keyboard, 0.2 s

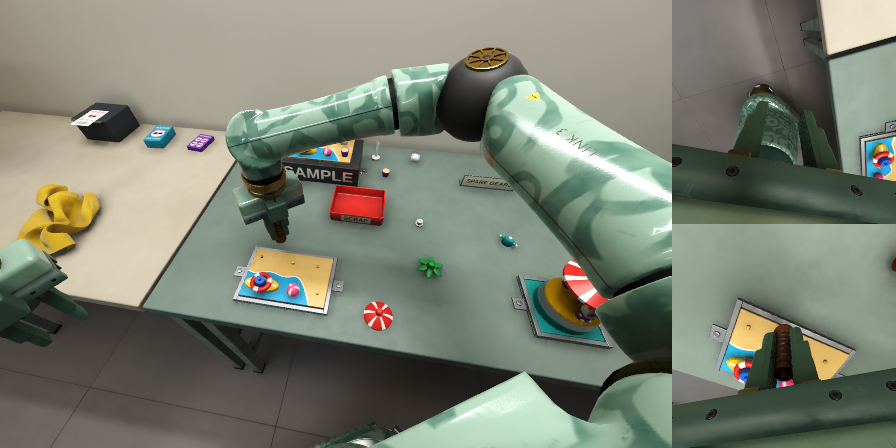R -116 421 334, 0 100 0, 87 0 49, 14. L -378 364 127, 1 100 -1, 62 0 79, 33. Base. Head -20 50. Camera 496, 0 77 64, 100 0 0

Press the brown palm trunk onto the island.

R> a27 f2 s14 x14
